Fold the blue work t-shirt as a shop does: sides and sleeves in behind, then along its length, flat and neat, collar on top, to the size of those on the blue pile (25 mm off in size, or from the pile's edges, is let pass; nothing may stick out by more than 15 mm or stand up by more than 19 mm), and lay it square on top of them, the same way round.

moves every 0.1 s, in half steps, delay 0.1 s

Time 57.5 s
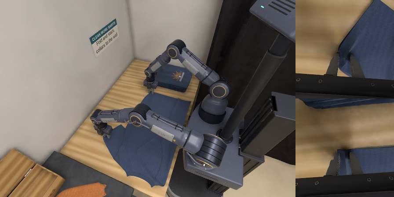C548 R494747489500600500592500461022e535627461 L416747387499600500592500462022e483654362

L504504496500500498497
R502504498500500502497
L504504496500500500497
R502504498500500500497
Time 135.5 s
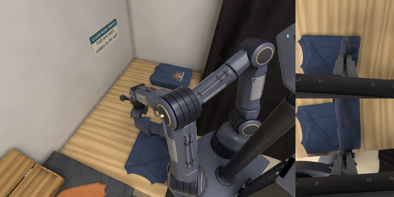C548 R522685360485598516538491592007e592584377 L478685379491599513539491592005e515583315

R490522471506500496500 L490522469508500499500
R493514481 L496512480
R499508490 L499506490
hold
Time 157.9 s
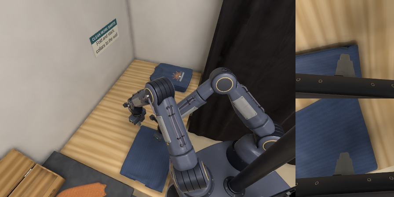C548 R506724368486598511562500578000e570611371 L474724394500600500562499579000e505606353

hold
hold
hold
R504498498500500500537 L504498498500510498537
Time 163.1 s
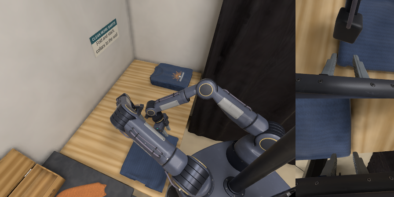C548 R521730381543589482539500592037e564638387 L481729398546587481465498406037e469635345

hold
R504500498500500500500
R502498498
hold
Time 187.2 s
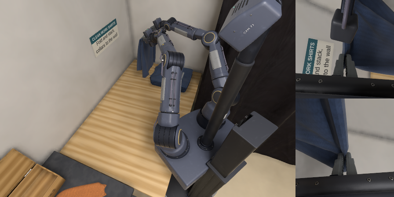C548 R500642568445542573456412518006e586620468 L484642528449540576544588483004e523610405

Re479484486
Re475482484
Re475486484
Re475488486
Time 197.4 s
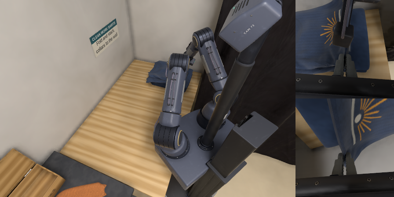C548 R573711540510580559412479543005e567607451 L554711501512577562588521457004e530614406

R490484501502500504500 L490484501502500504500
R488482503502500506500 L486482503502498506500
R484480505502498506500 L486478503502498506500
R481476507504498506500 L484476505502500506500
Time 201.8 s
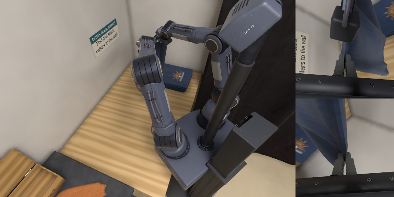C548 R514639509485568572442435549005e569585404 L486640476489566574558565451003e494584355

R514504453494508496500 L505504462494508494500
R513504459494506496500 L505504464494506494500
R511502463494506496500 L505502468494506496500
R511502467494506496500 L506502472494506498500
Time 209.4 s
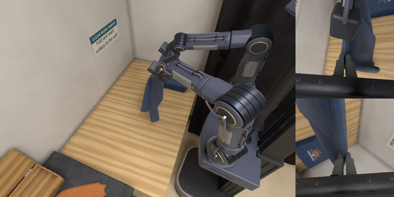C548 R514642461467575558421445527005e606583400 L500642420470573562579555473003e555584316

R531500484496500494500 L531500484496500494500
R538500481495500492500 L538500481496500494500
R542500479495500492500 L540502479495500492500
R548502478497502492500 L546504478495500492500
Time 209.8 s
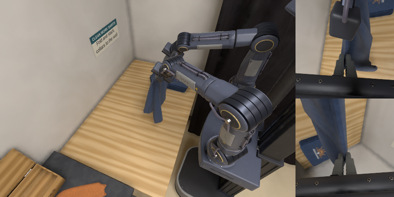C548 R520642458470577556419448528005e611582400 L505642417473575560581552472003e557583313

R552504476495502492500 L548504478495502490500
R552506474495500490500e538496503 L550504476495502490500
R556506472495500490500e540496505 L552504472493500489500
R559506471495500490500e542498507 L557506470493500489500
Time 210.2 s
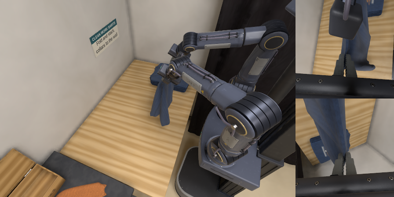C548 R529643453475581553417454531005e619581402 L514643413478579558584545469003e560584308

R561506469493502489500 L559506471493502489500
R561508469493502487500 L559510471493502489500
R561510469493502487500 L557510470493500489500
R561512469491502487500 L559512469493500489500
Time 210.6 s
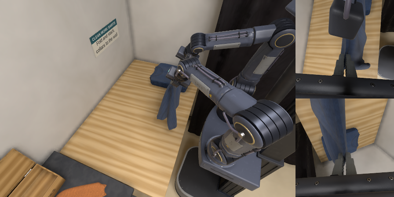C548 R542645447483585550413463533005e628581404 L527645406486583554587537467003e563585302

R559514469491500489500e539502517 L559514469493502489500
R557516470493500489500e537502515 L555516470493502489500
R552516472495502490500 L548516472493502489500
R550518474495502490500 L546518474493502489500
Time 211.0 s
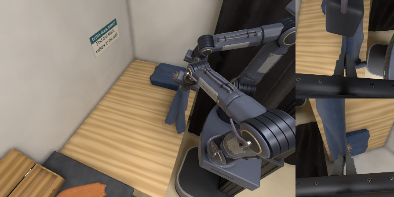C548 R554648441489589545411472535005e637581408 L538648400492586550589528465003e565586297

R544518475497502492500 L542518477495500492500
R540520477496502494500 L540520479496500494500
R536522481496502494500 L534522481498502496500
R530524482 L528524482498502496500
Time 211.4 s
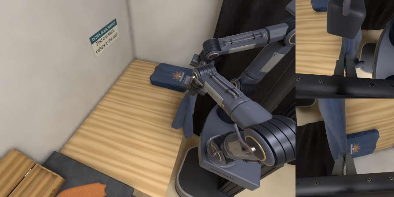C548 R563652435495590543410478537005e642582410 L547652395498589546591522463003e567587293

R525522486498500496500e512504475 L523522486498500496500
R521520488e508506456 L521520488498500496500
R517516489e506508452 L517516489
R513512491498500498500e503506466 L513512493
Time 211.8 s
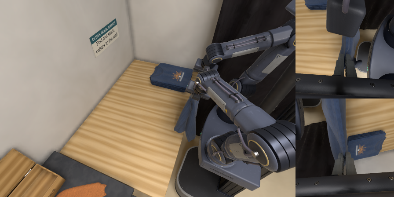C548 R568656433498591541409481537005e645583406 L551656392500589546591519463003e567588290

R508508495e500504480 L508508495498500498500
R506504498 L504504498
R502502500
hold
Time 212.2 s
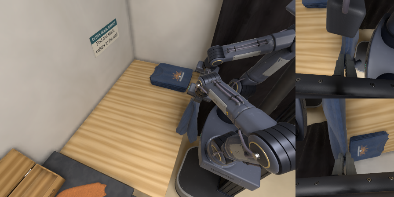C548 R571659431499591541409482538005e646584401 L554659391502589545591517462003e568588290

hold
hold
hold
hold
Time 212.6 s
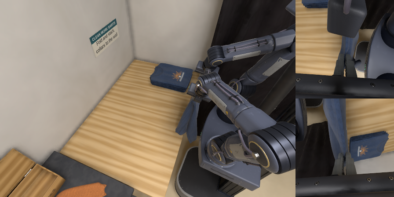C548 R570659431499591541409482538005e646584401 L554659391502589545591517462003e568588290

hold
hold
hold
hold
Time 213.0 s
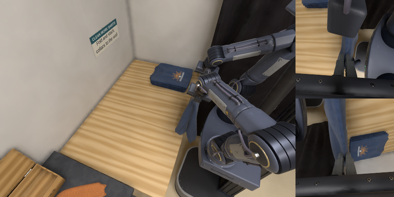C548 R570659431499591541409482538005e646584401 L554659391502589545591517462003e568588290

hold
hold
hold
hold
hold
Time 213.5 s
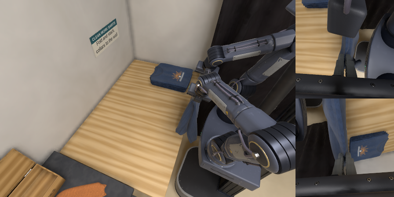C548 R570659431499591541409482538005e646584401 L554659391502589545591517462003e568588290

hold
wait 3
R500502502 L498502500
R496504502 L494504502
R490506505500500498500 L490508505
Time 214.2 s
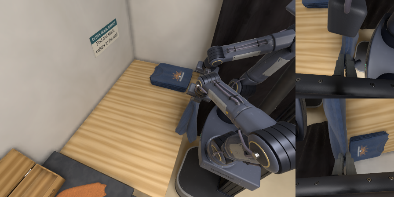C548 R570659431499591541409482538005e646584401 L553659391502589545591517462003e568588290

R485508507 L487508507
R483512509 L481510509500500498500
R479512508498500500500 L477512508
R475512512498500498500 L475514510
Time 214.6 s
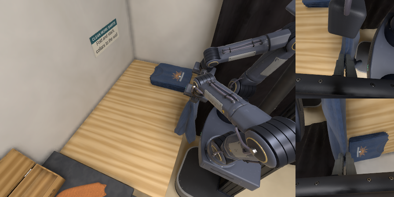C548 R567662433500591541409483538005e641583401 L550661392503589545591516462003e567587293

R471514514 L473514514498500500500
R465516515 L467516515498500498500
R461514517500500500500 L461516517
R458512519 L456514519
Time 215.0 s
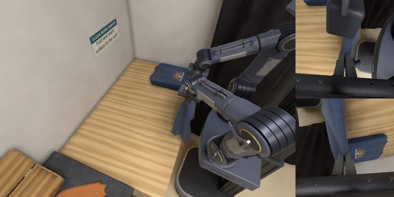C548 R560665436501592540409485538005e632581400 L543665395504590544591515462003e564585299

R456514519498500498500 L456514519500500498500
R452516520 L452516520
R450520522 L450518520
R448524522500500500500e429512486 L448522524498500500500
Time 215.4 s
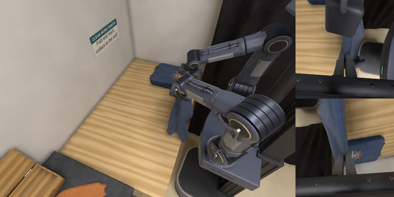C548 R550668440503592539409486538005e619582397 L533668399505590544591514462003e560584307

R448526524e427516488 L448526524
R446530524e424520494 L444532524500500498500
R446532524498500500500e428522502 L446532524500500498500
R444536524e423524504 L446536524
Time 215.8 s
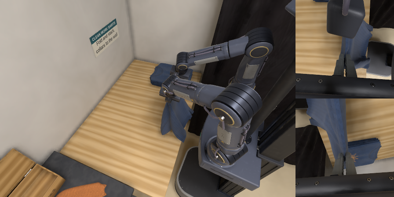C548 R539675444504592539409487539005e604585395 L521675404506590543591512461003e553584317

R446538524 L446538524
R448540524500498500500 L446542522
R448544524502498500500 L448546522
R446550524502500500500 L448548524502500500500
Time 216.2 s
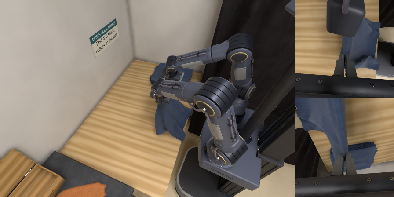C548 R527683450504592539408488538005e588590396 L510683409506590543591512461003e543587328

R448550522 L448550524e454532544
R448552522 L448552522e452536544
R450552522502500500500 L448552522502498500500e451538540
R452552522 L450550522
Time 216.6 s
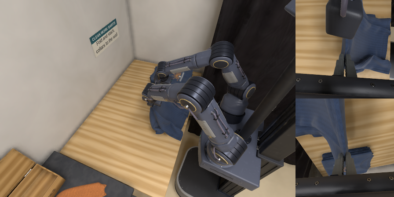C548 R515694454505592540408488538005e574599399 L498694414507590544591512461003e533594337

R450552522 L450554520502500500500
R452552522502500502500 L452554520
R454552520e451556512 L454552520502500502500
R456552519502500502500 L456550521502500502500
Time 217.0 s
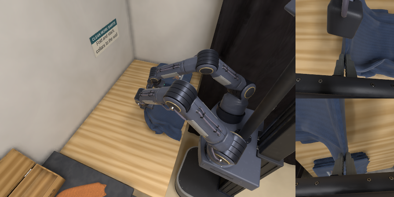C548 R504706459505591541409488538005e562610402 L487706418507589545592512462003e523603344

R458550519502500502500 L456550519504500502500
R458550519502500502500 L459550517
R458548519502500502500 L461548517
R461544517502500502500 L463542517502500502500
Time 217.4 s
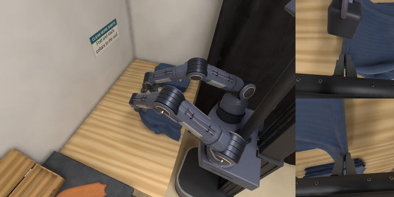C548 R495717463504591542409487539005e553622405 L478717422506588546591514462003e514613348

R463542517504500502500 L463542517
R467540515 L465540515504500502500
R469538514502500504500 L467538513504500502500
R471534514502498504500 L471534514504498504500
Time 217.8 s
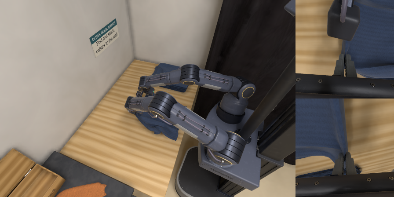C548 R487726466504590544409485539005e547633409 L470726426506588548591515461003e508624352

R473532512504498504500 L473532512
R475530512 L475530512502500504500
R477526510504500502500 L477526510
R481524511502500502500 L479524508504500502500
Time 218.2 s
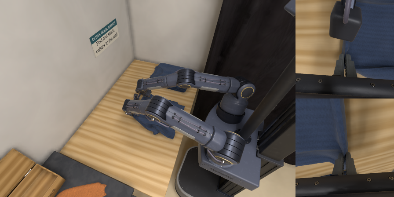C548 R481732469502589545409482538005e544642412 L464733428504587549591518462003e505632354

R483522509502500504500 L483520507504500502500
R487518507502500504500 L488516505504500504500
R490514505504500504500 L490514505
R494510504 L492510505502500502500
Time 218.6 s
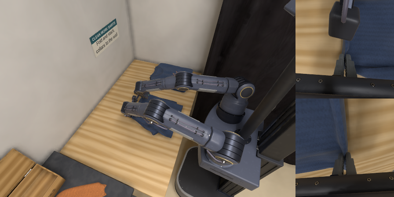C548 R477737470500588547409480537005e542649415 L460737430502586551590520462003e503638355

R494506502 L496508504
R498502502
hold
hold
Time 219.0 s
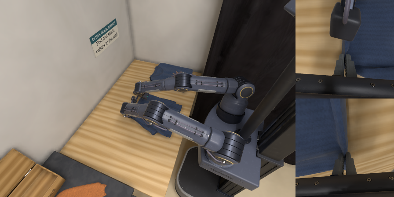C548 R476739471499588548410479537005e542652416 L459739430502586552590521462003e502641355

hold
R506494498 L504494498
R508490499 L506490498
R510484497 L510484497
R512480495 L512478495
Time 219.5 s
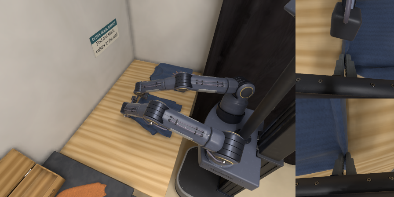C548 R476738470499588548410479537005e542651415 L460738430502586552590521462003e502640355

R515472493 L515472493
R519468493500502498500e505478484 L517468493
R521462492 L521464492500500498500
R525460490 L523460490e514464497
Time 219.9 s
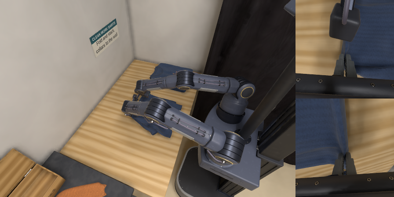C548 R479732469500588548410480538005e543645412 L462732429502586552590521462003e504634353

R525454488 L525454488e519458493
R529450488500500498500 L529450488e519456489
R529446486 L529446484498500498500
R531442486498500498500 L531442484
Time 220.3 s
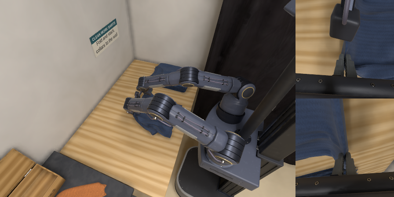C548 R484723467500588548410480538005e546636408 L467723426502585552591520463003e507625351

R533440485 L533440485
R537436485 L535438485
R538434481500502498500 L535434483498502498500
R540432481 L538432481498504498500
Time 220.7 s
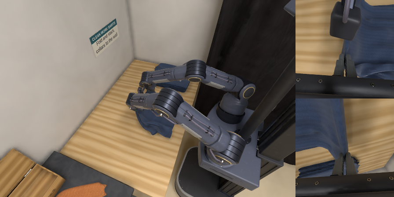C548 R491710464501588547409481538005e552624404 L474710423503586551591519462003e513614346

R540432479500502498500 L536432481
R540430479500504498500e538454477 L536430481500504498500
R540432477e538458477 L536430481
R540430477500504498500e542458481 L536430479498504498500
